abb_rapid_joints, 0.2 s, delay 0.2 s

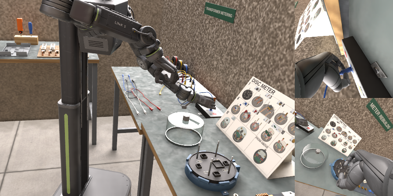R joints 22 112 -33 136 74 -37 39, 396 -344 351, 0 0 -100, 98 17 0, 12, tips 14 22 91, 14 57 92, 5 37 62, -8 34 55, -18 33 50. L joints 28 12 -46 54 -58 -35 30, 649 183 56, 61 65 -44, -75 66 -7, 2, tips 15 -27 91, 16 -47 92, 6 -37 54, -8 -36 48, -18 -35 43. Torso joints 865. Base. Camera 454 -1341 731, -11 91 -40, 98 16 8
T_ROB_R: MoveAbsJ [22.3,111.7,-32.7,135.7,74.1,-37.3,39.1], vmax, fine, tool0;
T_ROB_R: g_MoveTo 12.0;
T_ROB_R: Set_thumb [14.3,22.1,90.7];
T_ROB_R: Set_index [14.3,56.7,91.8];
T_ROB_R: Set_middle [5.4,36.7,62.2];
T_ROB_R: Set_ring [-8.0,33.6,55.4];
T_ROB_R: Set_little [-17.9,32.6,50.0];
T_ROB_L: MoveAbsJ [28.1,11.9,-46.4,54.1,-57.8,-34.5,30.0], vmax, fine, tool0;
T_ROB_L: g_MoveTo 2.3;
T_ROB_L: Set_thumb [15.3,-27.4,91.1];
T_ROB_L: Set_index [15.6,-47.3,92.4];
T_ROB_L: Set_middle [5.6,-37.4,53.9];
T_ROB_L: Set_ring [-8.2,-35.8,47.8];
T_ROB_L: Set_little [-18.0,-34.6,43.4];
Set_torso [865.2];
Set_base [0.0,0.0,0.0];

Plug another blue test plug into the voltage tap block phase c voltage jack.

T_ROB_R: MoveAbsJ [22.3,111.8,-32.9,135.7,74.1,-37.2,39.1], vmax, fine, tool0;
T_ROB_R: g_MoveTo 11.8;
T_ROB_R: Set_thumb [14.3,21.4,90.6];
T_ROB_R: Set_index [14.9,56.7,91.7];
T_ROB_R: Set_middle [5.4,36.8,62.3];
T_ROB_R: Set_ring [-8.0,33.5,55.4];
T_ROB_R: Set_little [-17.8,32.6,50.1];
T_ROB_L: MoveAbsJ [26.2,12.5,-46.2,58.9,-55.2,-36.8,26.2], vmax, fine, tool0;
T_ROB_L: g_MoveTo 2.4;
T_ROB_L: Set_thumb [15.3,-26.5,91.0];
T_ROB_L: Set_index [14.8,-47.6,92.5];
T_ROB_L: Set_middle [5.6,-37.5,53.7];
T_ROB_L: Set_ring [-8.3,-35.6,48.8];
T_ROB_L: Set_little [-18.0,-35.1,44.1];
Set_base [0.0,0.2,0.0];
